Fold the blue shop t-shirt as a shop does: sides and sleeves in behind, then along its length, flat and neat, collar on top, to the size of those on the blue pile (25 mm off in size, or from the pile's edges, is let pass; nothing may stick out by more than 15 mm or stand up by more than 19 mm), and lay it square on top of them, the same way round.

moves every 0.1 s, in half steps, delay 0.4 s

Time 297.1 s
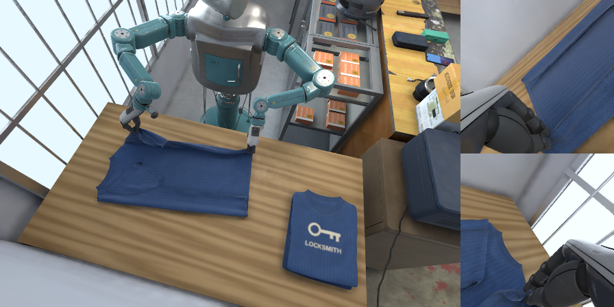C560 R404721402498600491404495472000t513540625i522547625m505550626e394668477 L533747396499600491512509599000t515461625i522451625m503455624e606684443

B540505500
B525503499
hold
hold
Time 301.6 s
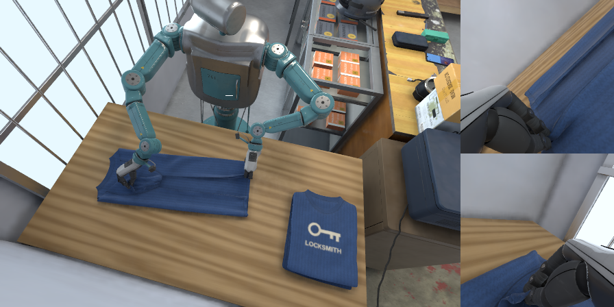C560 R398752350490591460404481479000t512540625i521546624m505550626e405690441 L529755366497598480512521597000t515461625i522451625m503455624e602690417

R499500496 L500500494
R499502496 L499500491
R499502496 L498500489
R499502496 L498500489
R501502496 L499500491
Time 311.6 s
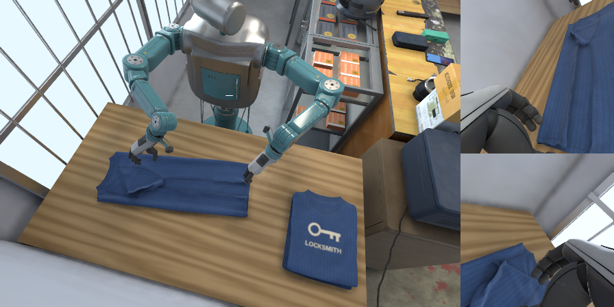C560 R425716363499600495403497476044t515517624i521576625m504577625e415667437 L532721352500600500575500566043t515483624i521424625m504424625e603671417

R465528515503506499500
R460532517501506498500
R455536518503508499500
R455540520503508499500e470516512
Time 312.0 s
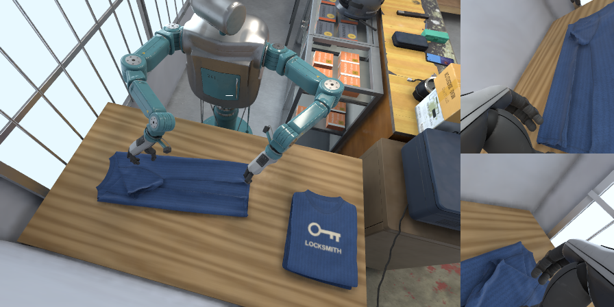C560 R422718365498600495403497477044t515517624i521576625m504577625e413668437 L532721352500600500575500566043t515483624i521424625m504424625e603671417

R455546520503510499500e471514515
R455548520503510499500
R460552517502508501500
R464554517502508501500
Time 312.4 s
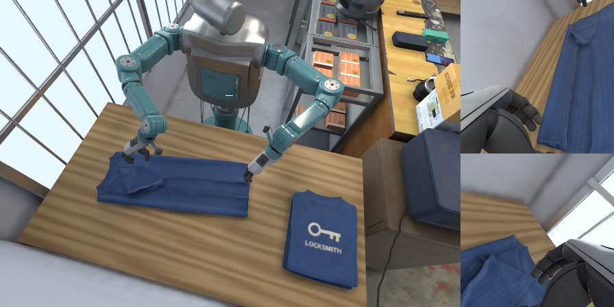C560 R413725368499600497402499482044t515517624i521576625m504577625e406671440 L532721352500600500575500566043t515483624i521424625m504424625e603671417

R472556513503508499500
R477556511503510499500
R484556509502508501500
R492552505500506500500
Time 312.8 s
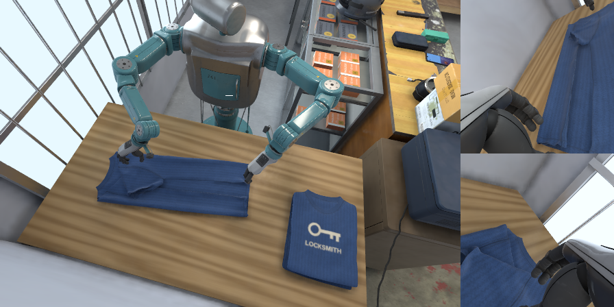C560 R404736373499600499401499488044t515517624i521576625m504577625e401675442 L532721352500600500575500566043t515483624i521424625m504424625e603671417

R494544504500506500500
R497538503500504500500
R497528501500502500500e505508498
R497516501500502500500
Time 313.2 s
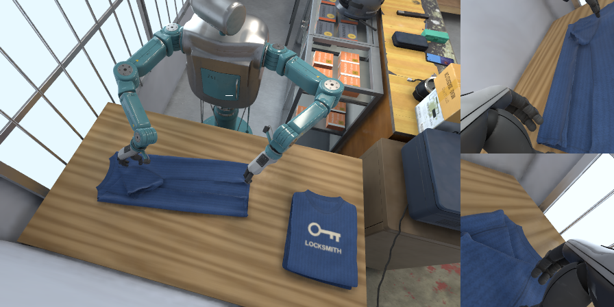C560 R399748375500600500400500495044t515517624i521576625m504577625e400682443 L532721352500600500575500566043t515483624i521424625m504424625e603671417

R499506502
R500502506
R500500511
R502500513
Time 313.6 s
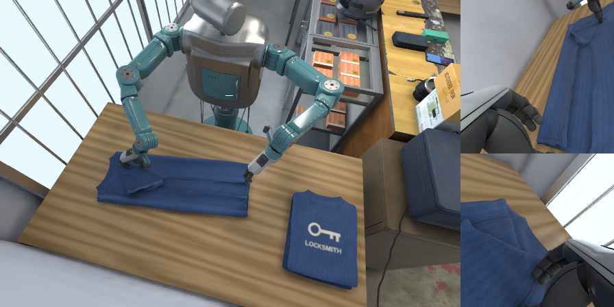C560 R399755375500600500400500497044t515517624i521576625m504577625e401686443 L532721352500600500575500566043t515483624i521424625m504424625e603672417

R501500515
R500500517
R498500516
R499500515
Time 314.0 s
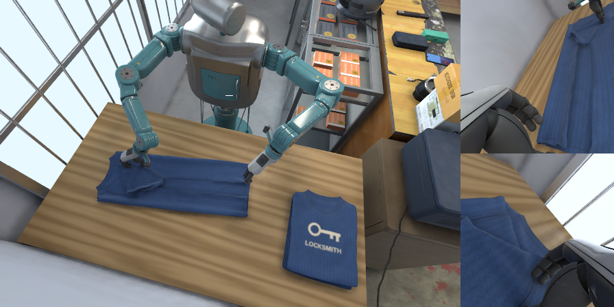C560 R399755377500600500400500498044t515517624i521576625m504577625e400686443 L532721352500600500575500566043t515483624i521424625m504424625e603672417

R500500511
R502500507
R501492503
R500484500500498500500
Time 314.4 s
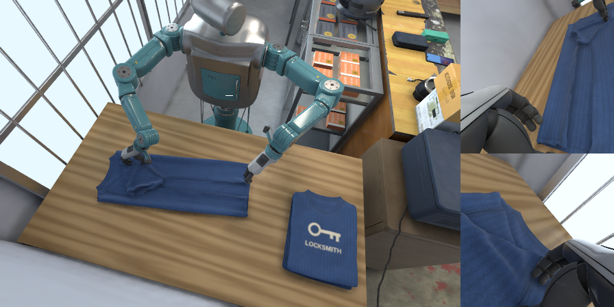C560 R399755380500600500400500498044t515517624i521576625m504577625e397686445 L532721352500600500575500566043t515483624i521424625m504424625e603672417

R500470500
R502458501500496500500
R504446499500492500500
R509438499500492500500e493462506
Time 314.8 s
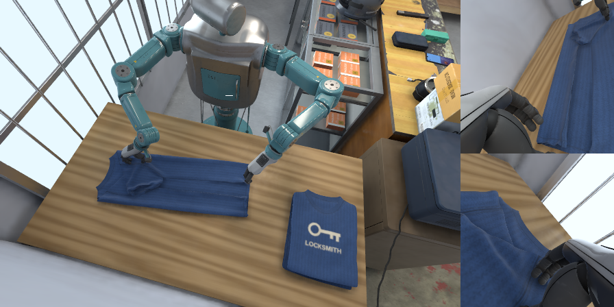C560 R399754382500600500400500498044t515517624i521576625m504577625e396685446 L532721352500600500575500566043t515483624i521424625m504424625e603672417

R513432498500490500500
R519430501500488500500
R523432502500488500500
R525434501500488500500
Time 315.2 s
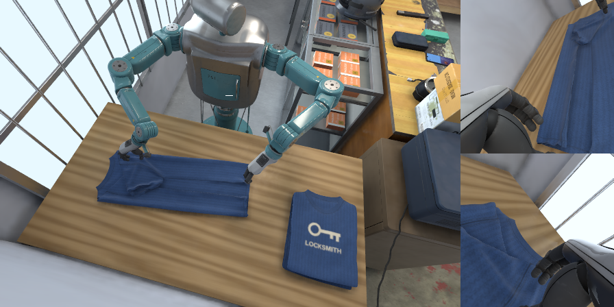C560 R399745382500600500400500494044t515517624i521576625m504577625e394681447 L532721352500600500575500566043t515483624i521424625m504424625e603672417

R527436501500488500500
R527440501502490501500e506468502
R525450501502492501500e508468501
R521460501501492498500
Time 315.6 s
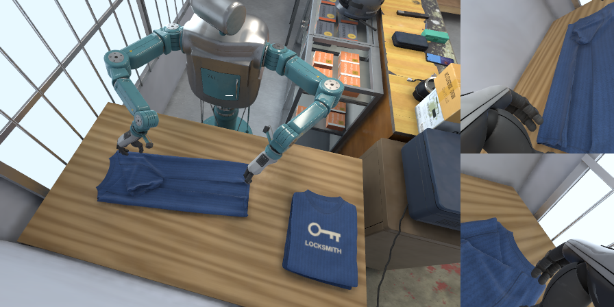C560 R404730382500600499401500485044t515517624i521576625m504577625e393673449 L532721352500600500575500566043t515483624i521424625m504424625e603671417

R516472502
R510480502500496500500
hold
hold
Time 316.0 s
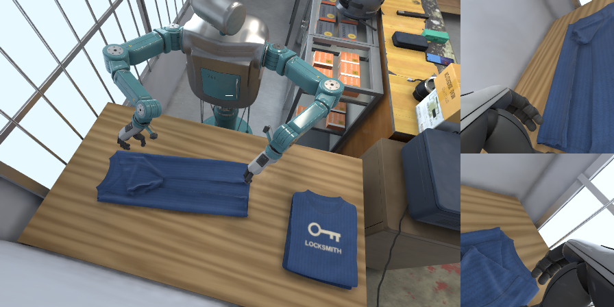C560 R409718382499600500402499478044t515517624i521576625m504577625e394666449 L532721352500600500575500566043t515483624i521424625m504424625e603671417

R500500500
hold
Rt500497500i500503500m500503500 Lt500503500i500497500m500497500
R506502502 L497502501
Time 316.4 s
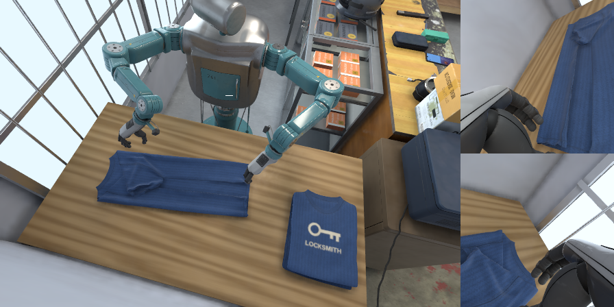C560 R411714382500600500403500475044t515517624i521576625m504577625e394664449 L532721352500600500575500566043t515483624i521424625m504424625e603671417

R513504505 L494502504500502500500
R524506509500498500500 L490504505500506500500
R534508512500494500500e510486495 L485504507500508500500
R545510516500494500500e515482493 L479506510500510500500
R554512520500494500500e515486493 L474508512500512500500
R564514523500492500500e526482486 L472510513500512500500
R570516525501490498500e528480487 L469512514500514500500
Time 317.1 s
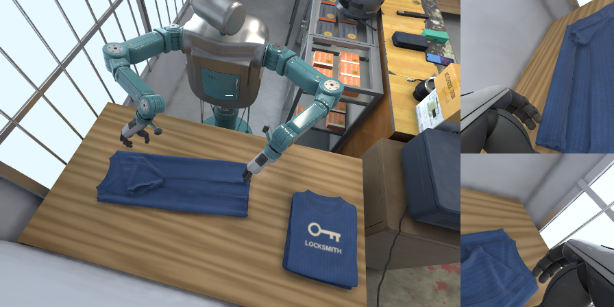C560 R414715383500600500403500475050t515515624i521579625m504579626e395664448 L531721353500600500577500564049t515485624i521421625m504421625e602672417

R577516528501490498500e538478482 L467512516500516500500
R581520529500490500500e544480480 L465512515500516500500
R585520531500490500500e547490477 L465514515500516500500
R586520532503490499500e548502475 L462512516500518500500
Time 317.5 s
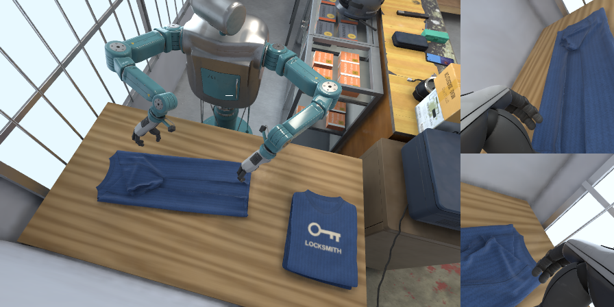C560 R425718387499600499405499470050t515515624i521579625m504579626e399661447 L526723355500600500582500558049t515485624i521421625m504421625e600672415

R586518532501488498500e547504477 L462512518499518502500
R586520533500488500500 L462512518499518502500
R586520532500490500500 L462514516500518500500
R583520530500490500500 L462512516500518500500
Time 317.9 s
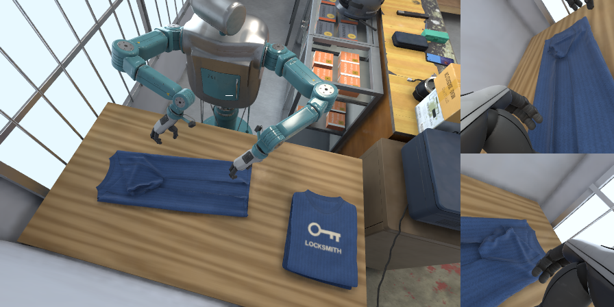C560 R442722394500600499407499463050t515515624i521579625m504579626e407657443 L519726358500600500588500548049t515485624i521421625m504421625e596674413

R577518528501490498500 L467512516500516500500
R573516527501490498500 L469510516500514500500
R568514525500492500500 L472510513500514500500
R558514521500494500500e545530487 L474510512500512500500
